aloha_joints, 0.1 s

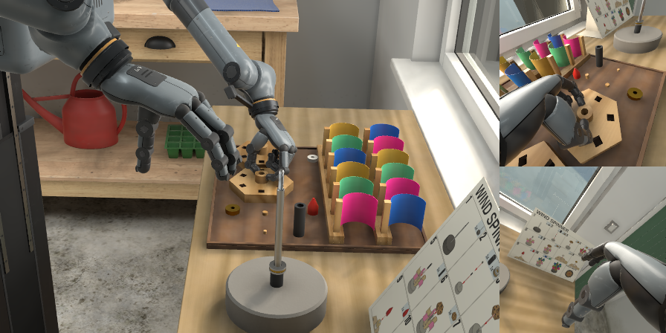R joints 53 124 -59 134 -108 30 -131, 465 -294 379, 22 1 -98, 97 6 22, 96, tips 17 -13 122, 29 106 123, 6 107 125, -18 107 121. L joints -20 67 -26 112 76 -24 2, 360 298 34, -16 -40 -90, -97 25 7, 11, tips 17 -26 108, 25 -64 109, 6 -44 68, -13 -40 60. Torso joints 780. Base. Camera 828 -1047 812, -31 83 -47, 93 36 2
[-0.353, 1.165, -0.454, 1.958, 1.319, -0.412, 0.035, 0.12, 0.017, -0.026, 0.108, 0.025, -0.064, 0.109, 0.006, -0.044, 0.068, -0.013, -0.040, 0.060, 0.924, 2.157, -1.027, 2.344, -1.882, 0.515, -2.293, 1.00, 0.017, -0.013, 0.122, 0.029, 0.106, 0.123, 0.006, 0.107, 0.125, -0.018, 0.107, 0.121, 0.780, 0.000, 0.000, 0.000]

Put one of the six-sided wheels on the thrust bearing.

[-0.356, 1.169, -0.451, 1.964, 1.318, -0.413, 0.039, 0.00, 0.018, -0.029, 0.106, 0.025, -0.057, 0.107, 0.006, -0.044, 0.065, -0.013, -0.041, 0.058, 0.924, 2.156, -1.027, 2.343, -1.882, 0.516, -2.293, 1.00, 0.017, -0.013, 0.122, 0.029, 0.106, 0.124, 0.006, 0.107, 0.125, -0.018, 0.107, 0.121, 0.780, 0.000, 0.000, 0.000]
